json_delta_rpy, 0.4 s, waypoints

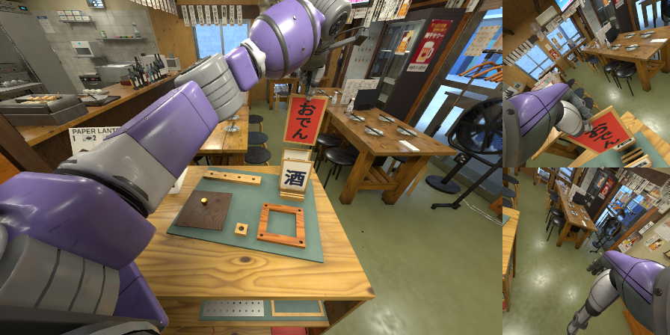R 421 -361 354, 0 0 -100, 100 0 0, 96, tips 15 -12 123, 21 106 124, 4 106 125, -13 107 122. L 693 282 409, 5 4 -100, -87 -49 -6, 0, tips 15 -41 124, 24 -53 126, 7 -53 125, -10 -42 56. Base. Head 40 37. Camera 133 56 555, 61 51 -60, 65 -76 0

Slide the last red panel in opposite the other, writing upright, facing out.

{"right": {"position": {"x": -0.7, "y": -0.6, "z": -0.4}, "rotation": {"roll": 0.0, "pitch": 0.1, "yaw": 0.0}, "thumb": {"thumb_x": -0.1, "thumb_y": 0.0, "thumb_z": 0.0}}, "left": {"position": {"x": 0.0, "y": -0.1, "z": 0.5}, "rotation": {"roll": -0.4, "pitch": -0.2, "yaw": 0.0}, "thumb": {"thumb_x": 8.9, "thumb_y": -49.6, "thumb_z": -36.2}, "index": {"index_x": -7.6, "index_y": 27.7, "index_z": -15.9}, "middle": {"middle_x": -2.5, "middle_y": 22.2, "middle_z": -16.1}, "ring": {"ring_x": 0.0, "ring_y": 0.9, "ring_z": 0.5}}, "base": {"forward": -5.5, "left": 1.2, "turn_left": 3.1}, "head": {"pan": 0.1, "tilt": -0.1}}
